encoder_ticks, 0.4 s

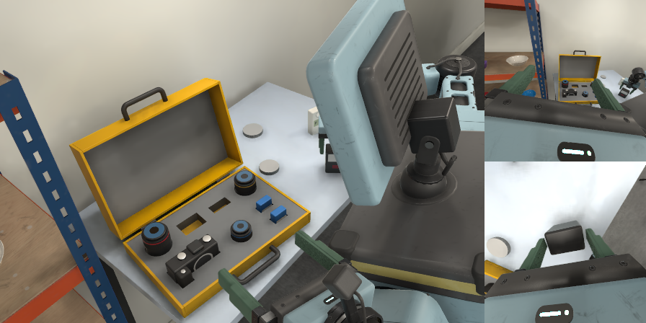R joints 93 84 -78 131 -101 95 113, 342 -416 77, 8 -18 -98, -92 -39 0, 76. L joints 74 81 44 143 116 -90 -140, 178 299 488, 91 -40 -9, -41 -90 -17, 110. Torso joints 488. Base. Camera -10 612 961, 42 -63 -65, -87 -49 -8
3104,3005,1156,3534,895,3129,3334,76,2893,2969,2549,3675,3363,1026,454,110,488,0,0,2048

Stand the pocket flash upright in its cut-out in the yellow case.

3090,3001,1147,3534,875,3119,3340,36,2893,2969,2549,3675,3363,1026,453,110,488,0,0,2048
